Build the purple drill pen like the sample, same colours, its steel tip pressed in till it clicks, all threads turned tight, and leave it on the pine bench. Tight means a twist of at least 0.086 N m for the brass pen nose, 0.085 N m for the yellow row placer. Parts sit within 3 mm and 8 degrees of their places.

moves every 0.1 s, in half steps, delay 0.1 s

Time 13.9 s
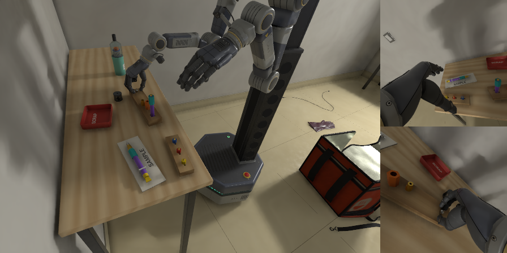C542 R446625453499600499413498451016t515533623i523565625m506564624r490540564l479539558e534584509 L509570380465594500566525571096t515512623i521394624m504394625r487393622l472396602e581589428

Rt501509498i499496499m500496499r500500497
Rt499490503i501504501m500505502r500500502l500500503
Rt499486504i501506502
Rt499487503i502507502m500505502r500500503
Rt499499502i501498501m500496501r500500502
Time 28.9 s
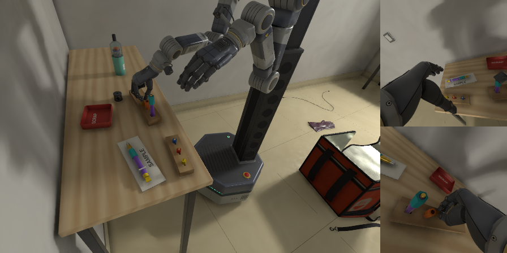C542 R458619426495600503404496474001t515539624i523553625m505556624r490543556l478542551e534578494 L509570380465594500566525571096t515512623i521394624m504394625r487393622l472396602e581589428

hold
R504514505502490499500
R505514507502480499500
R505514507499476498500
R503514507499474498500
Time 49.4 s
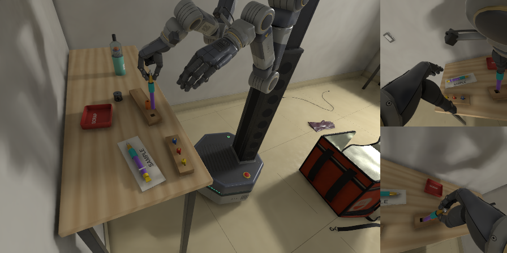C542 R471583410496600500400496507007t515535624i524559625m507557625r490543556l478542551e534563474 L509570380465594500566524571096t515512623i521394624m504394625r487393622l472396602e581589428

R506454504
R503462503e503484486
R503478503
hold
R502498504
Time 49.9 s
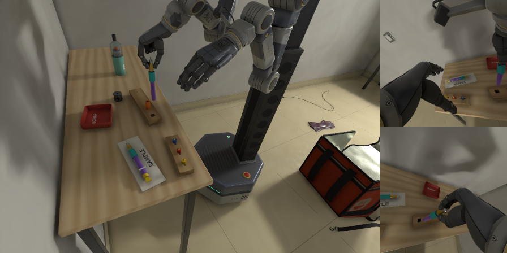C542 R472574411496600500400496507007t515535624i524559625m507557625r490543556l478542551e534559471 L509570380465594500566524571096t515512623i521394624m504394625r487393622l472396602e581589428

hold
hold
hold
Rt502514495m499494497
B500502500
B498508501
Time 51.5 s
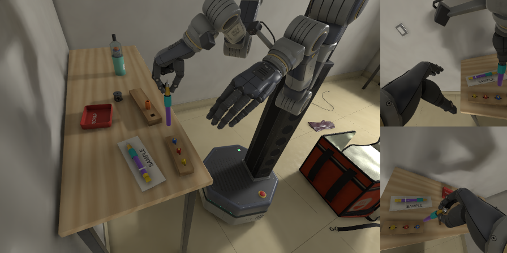C542 R492574367496600500400496504007t515535624i524559626m506557625r490543556l478542551e554559425 L530570337465594499564524573096t515512623i521394624m504394625r487393622l472396602e603589384

B486559506
B487556506
B488551505
B490545504
B491539504
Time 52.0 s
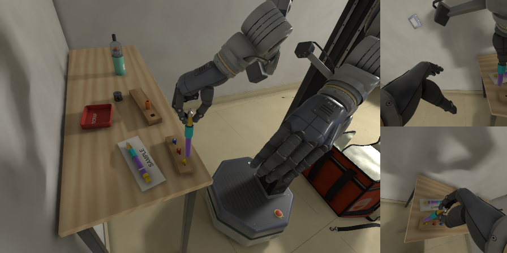C542 R507574338496600500400496502007t515535624i524559626m506557625r490543556l478542551e565559402 L545570309465594499562524574096t515512623i521394624m504394625r487393622l472396602e615589362

B493532503
B494524502
B496515501
B498507501
hold
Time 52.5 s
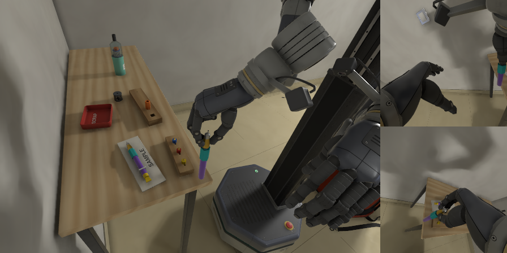C542 R515574322496600500400496501007t515535624i524559626m506557625r490543556l478542551e573560386 L554570293465594498561524575096t515512623i521394624m504394625r487393622l472396602e623589346

hold
hold
hold
R504498498500500500500
hold
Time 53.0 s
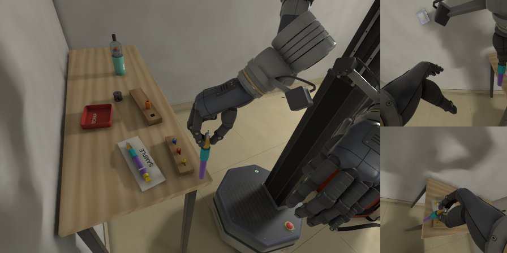C542 R515574323496600500400496501007t515535624i524559626m506557625r490543556l478542551e573559386 L553570294465594498561524575096t515512623i521394624m504394625r487393622l472396602e623589347

R502498504
hold
hold
hold
R501492506500488500500
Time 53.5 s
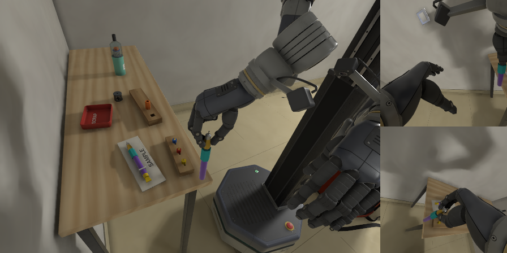C542 R515574322496600500400496501007t515535624i524559626m506557625r490543556l478542551e573559386 L553570294465594498561524575096t515512623i521394624m504394625r487393622l472396602e623589347

R498488510500476500500
R496484515500470500500
R496482517500466500500
R496482517500462500500
R496482515498462501500
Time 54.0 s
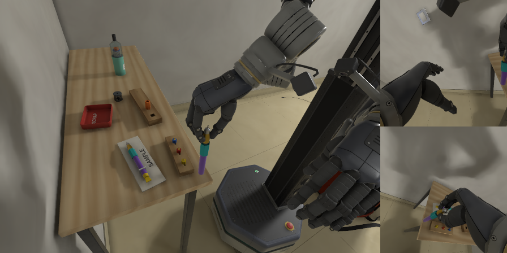C542 R514571325497600500402497480007t515535624i524559626m506557625r490543556l478542551e571563390 L553570294465594498561524575096t515512623i521394624m504394625r487393622l472396602e623589347

R496480515498462501500i499491497m500495498
R494482516500462500500
R496482515500462500500
R496480517500464500500
R495480518500464500500
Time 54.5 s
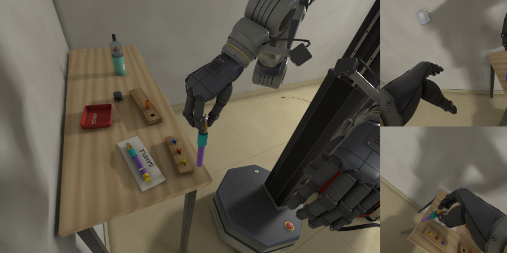C542 R512566328497600498418496443007t515536624i525558625m506557625r490543556l478542551e567566394 L553570294465594498561524575096t515512623i521394624m504394625r487393622l472396602e623589347

R496482515500462500500
R496482515500462500500
R496482517500462500500
R495482518500462500500
R494484516500464500500
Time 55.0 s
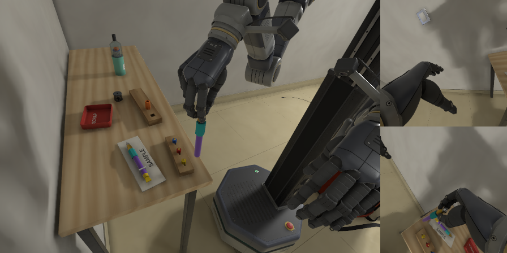C542 R511561332498600497443496418007t515536624i525558625m506557625r490543556l478542551e562564396 L553570294465594498561524575096t515512623i521394624m504394625r487393622l472396602e623589347

R496488515500464500500
R496492517500462500500
R495496518499462498500
R496502517499462498500
R496506515500462500500
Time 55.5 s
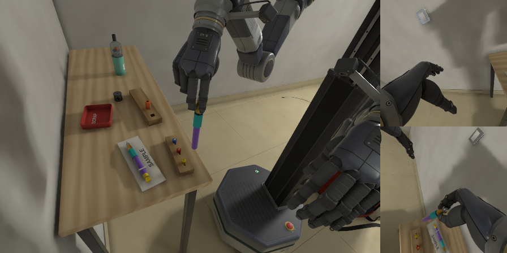C542 R509559336499600497472497404007t515536624i525558625m506557625r490543556l478542551e556562397 L553570294465594498561524575096t515512623i521394624m504394625r487393622l472396602e623589347

R496508515500464500500
R496512517500464500500
R498516516500462500500
R496520517498462501500
R496524517498464501500
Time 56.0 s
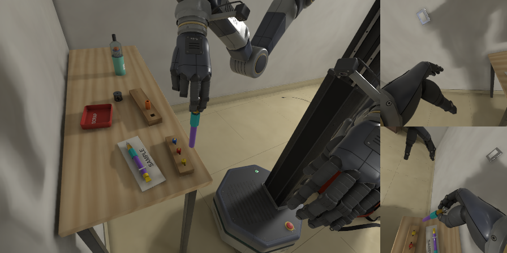C542 R508563340500600497511497401007t515536624i525558625m506557625r490543556l478542551e550560400 L553570294465594498561524575096t515512623i521394624m504394625r487393622l472396602e623589347

R496526517500464500500
R496526515500462500500
R496526515500462500500
R496526517500462500500
R498524516500464500500
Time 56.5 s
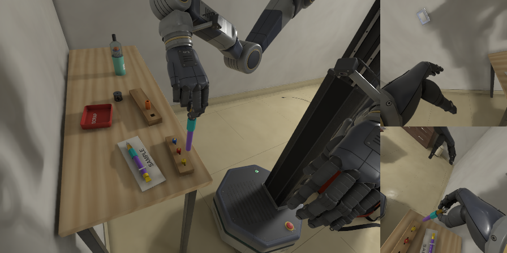C542 R506571343502600497545496411007t515536624i525558625m506557625r490543556l478542551e545557403 L553570294465594498561524575096t515512623i521394624m504394625r487393622l472396602e623589347

R498524516500464500500t502513496i497491496
R496524515500462500500
R496526517500462500500
R496526517501462502500
R497526514500464500500
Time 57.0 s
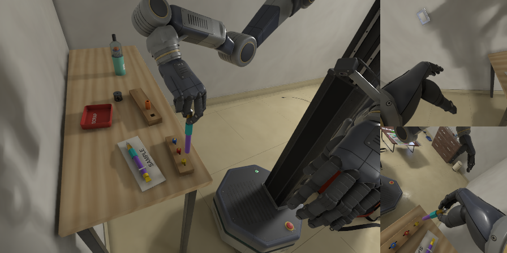C542 R505577347503600497571496430007t515535624i524558625m506557625r490543556l478542551e541552404 L553570294465594498561525575096t515512623i521394624m504394625r487393622l472396602e623589347

R497522514500466500500
R497520514498470501500
R498516512498476501500
R501512508500482500500
R502504506501488502500
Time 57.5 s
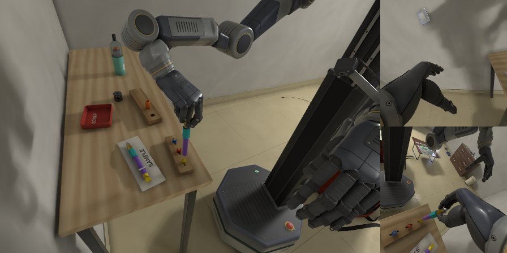C542 R504584350503600498589496454007t515535624i524558625m506557625r490543556l478542551e537546403 L553570294465594498561524575096t515512623i521394624m504394625r487393622l472396602e623589347

R502500504
hold
R502500504500500500500
hold
hold
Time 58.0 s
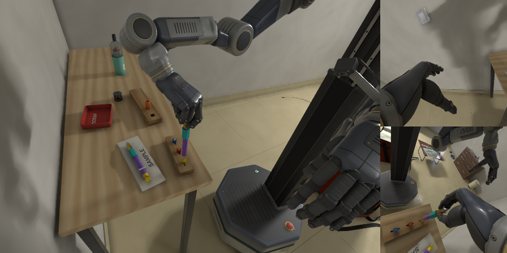C542 R503585351503600498591497459007t515535624i524558625m506557625r490543556l478542551e536544403 L553570294465594498561524575096t515512623i521394624m504394625r487393622l472396602e623589347

hold
R503506503498500501500
R503516503
R502518504497500499500
R502514504
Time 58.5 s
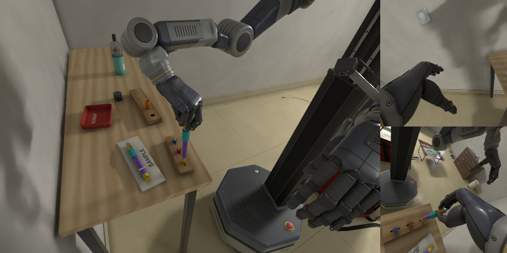C542 R503588351503600497591496460007t515535624i524558625m506557625r490543556l478542551e536545404 L553570294465594498561524575096t515512623i521394624m504394625r487393622l472396602e623589347

R503510503
R503508503
R503506503
R502506504
hold
